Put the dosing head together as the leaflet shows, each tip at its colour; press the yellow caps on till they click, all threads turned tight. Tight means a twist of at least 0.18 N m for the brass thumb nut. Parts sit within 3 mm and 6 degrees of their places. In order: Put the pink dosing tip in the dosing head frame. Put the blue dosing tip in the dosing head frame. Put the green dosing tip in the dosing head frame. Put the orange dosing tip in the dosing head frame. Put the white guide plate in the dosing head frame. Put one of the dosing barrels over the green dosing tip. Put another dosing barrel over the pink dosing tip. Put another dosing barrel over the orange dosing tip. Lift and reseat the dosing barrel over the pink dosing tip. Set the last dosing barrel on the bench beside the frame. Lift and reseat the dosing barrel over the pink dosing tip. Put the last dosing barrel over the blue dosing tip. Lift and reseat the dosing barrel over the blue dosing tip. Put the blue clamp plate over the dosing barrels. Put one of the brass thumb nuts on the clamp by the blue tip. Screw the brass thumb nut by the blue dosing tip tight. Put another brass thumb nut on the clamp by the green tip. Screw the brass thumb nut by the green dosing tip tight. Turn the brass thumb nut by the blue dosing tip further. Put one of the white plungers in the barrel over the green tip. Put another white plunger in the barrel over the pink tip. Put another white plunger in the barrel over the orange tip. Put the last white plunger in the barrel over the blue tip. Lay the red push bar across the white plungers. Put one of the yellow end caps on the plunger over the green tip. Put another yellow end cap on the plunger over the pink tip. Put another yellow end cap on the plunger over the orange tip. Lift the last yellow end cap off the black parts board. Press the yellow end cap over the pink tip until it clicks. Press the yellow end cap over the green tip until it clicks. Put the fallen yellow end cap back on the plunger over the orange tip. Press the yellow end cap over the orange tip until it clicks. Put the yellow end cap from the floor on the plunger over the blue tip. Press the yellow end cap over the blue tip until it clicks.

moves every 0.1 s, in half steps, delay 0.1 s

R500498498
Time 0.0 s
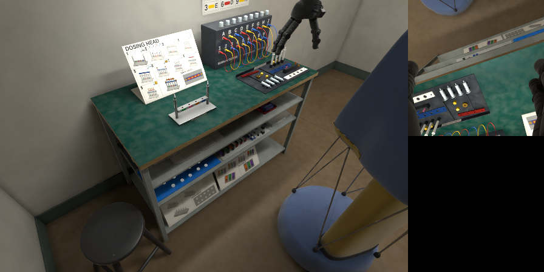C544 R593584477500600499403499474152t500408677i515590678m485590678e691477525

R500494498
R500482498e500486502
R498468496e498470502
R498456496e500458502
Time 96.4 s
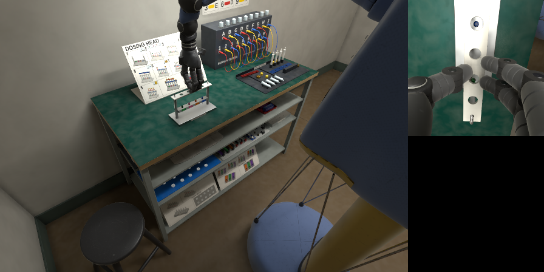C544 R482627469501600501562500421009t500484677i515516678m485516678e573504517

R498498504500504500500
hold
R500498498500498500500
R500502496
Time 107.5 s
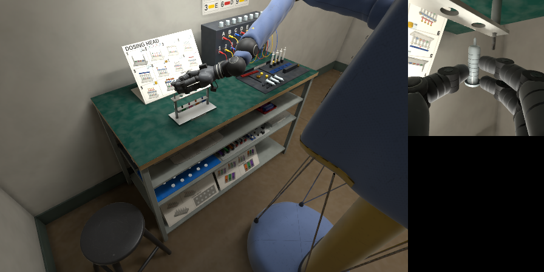C544 R468618461407535511489502401012t500479676i515512677m485516678e603542547

R504516494
R506516496
R506516496e500504502
R506516496
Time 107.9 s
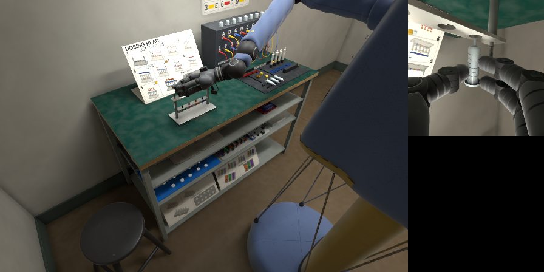C544 R469622461408537511488500401012t500479676i515512677m485516678e603545547

R506512496
R504510496
R502504496
R502502496
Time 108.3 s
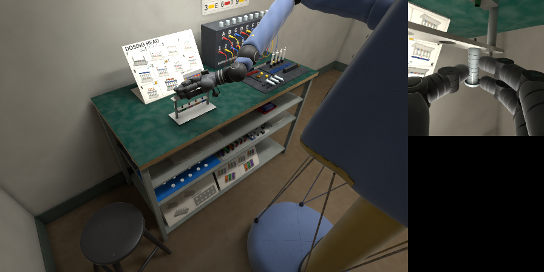C544 R470625461408537511488500401012t500479676i515512677m485516678e602546546

Rt500507498i500494498
Rt500505498i500495498m500494498
R500498498500500498500
Rt500506498
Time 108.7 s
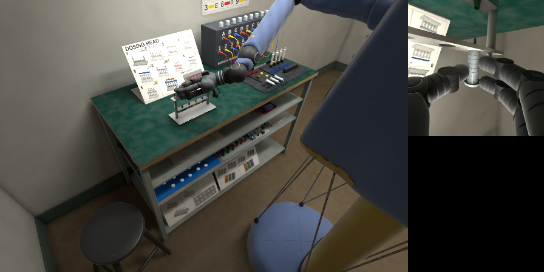C544 R470626461408537511488500401013t500479676i515512677m485516678e603546547

hold
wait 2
Rt500503499i500498499m500497499
Rt500500499i500499500m500499500
Rt500498500i500502500m500502500
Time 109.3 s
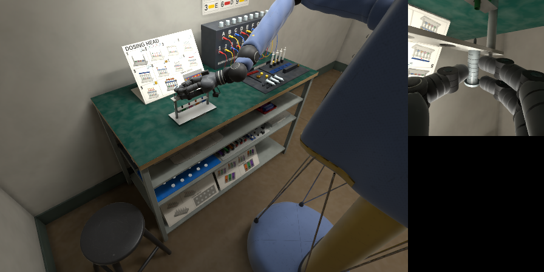C544 R470625461408537511488500401013t500478676i515513678m485516678e603546547

Rt500497500i500503500m500503500
Rt500497500i500504500m500504500
Rt500494500i500510500m500507500
Rt500497500i500510500m500507500
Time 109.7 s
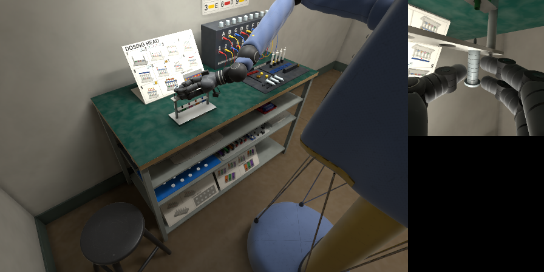C544 R470626461408537511488500401020t500475676i515516678m485519678e603546547

Rt500499500
hold
hold
R508494496
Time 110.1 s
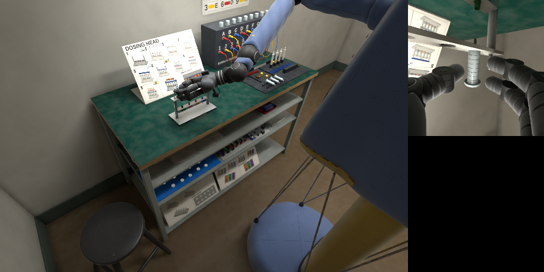C544 R470625461408537511488500401030t500473676i515525678m485525678e603546547

R526488493
R532480492500498496500
R524474493503496488500e502440500
R514472495507496482500
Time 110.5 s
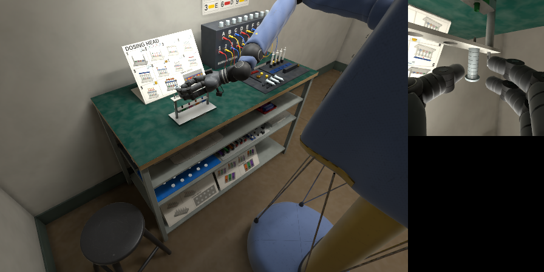C544 R476623460409539510489500401030t500473676i515525678m485525678e605540548

R506472494509496476500
R500476500508496470500
R496474502508494468500
R496472502510492466500
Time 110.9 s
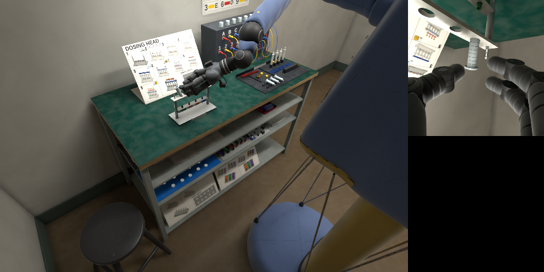C544 R477618460416554509494508400030t500473676i515525678m485525678e600524543

R496472502510492464500
R494476500510492464500
R492476498508490464500
R490476497506490464500
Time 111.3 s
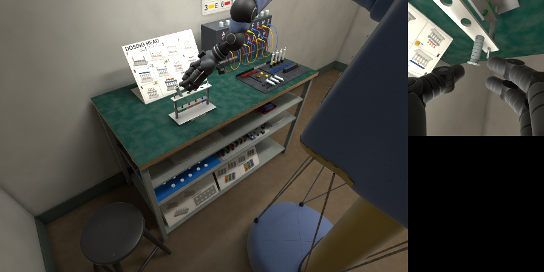C544 R477613460431572508504515401030t500473676i515525678m485525678e594508535

R490476499506488464500e472444460
R490478499506488466500e470450458
R488480499506488468500
R486482499504486466500
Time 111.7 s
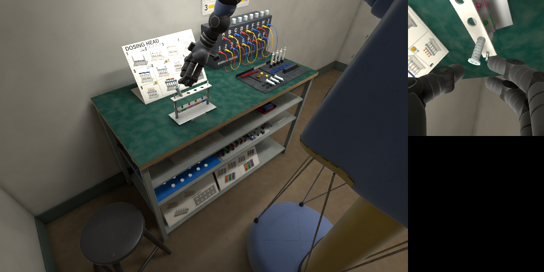C544 R475609460451587505518516403030t500473676i515525678m485525678e588497527

R484484499502486466500
R482486501502486468500
R480486501502486468500
R480488499502486468500
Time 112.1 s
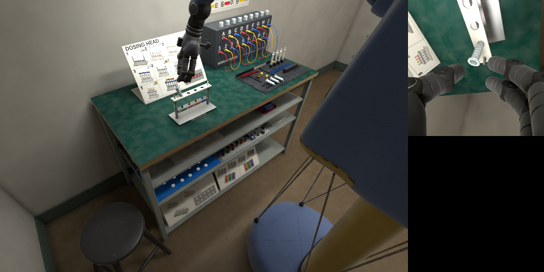C544 R472606461474596502532511406030t500473676i515525678m485525678e579492516

R480492499500486468500
R478494501500486468500
R476496503498484470500
R478500501498486470500
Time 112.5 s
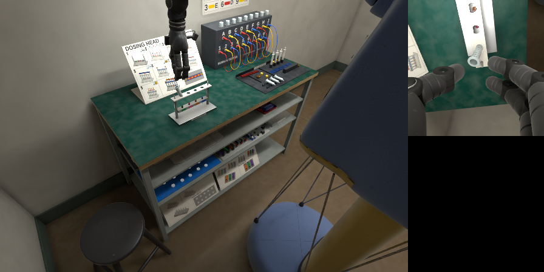C544 R468605462498600500544500410030t500473676i515525678m485525678e566490502

R478502501498486470500
R478504501496486470500e424506382
R484502499497490478500e443502399
Re473502448
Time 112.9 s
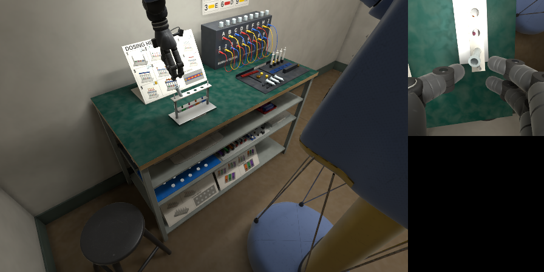C544 R464606462521598496552486416030t500473676i515525678m485525678e552491480

R502498500
hold
hold
hold
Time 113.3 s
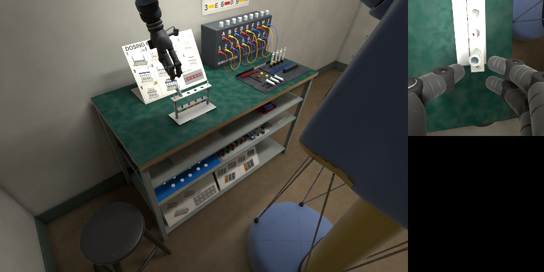C544 R463606462522597497553485416030t500473676i515525678m485525678e551491478

hold
R504498498
hold
hold
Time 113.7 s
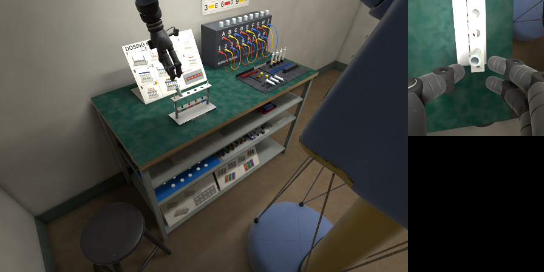C544 R463606462522597497553485416030t500473676i515525678m485525678e551491478

R504498498
hold
hold
hold
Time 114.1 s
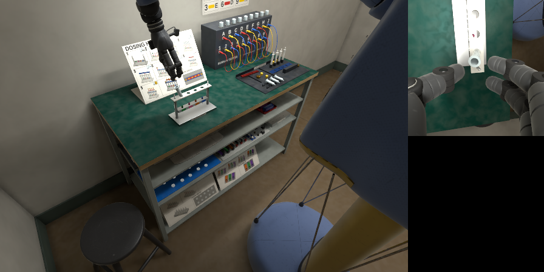C544 R463606462522597497553485416030t500473676i515525678m485525678e551490479

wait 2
R502498500
R504498502 B500501500
R508498504 B499503501
R510498507 B499504501
R510496509 B499505501
R511496513 B499507502
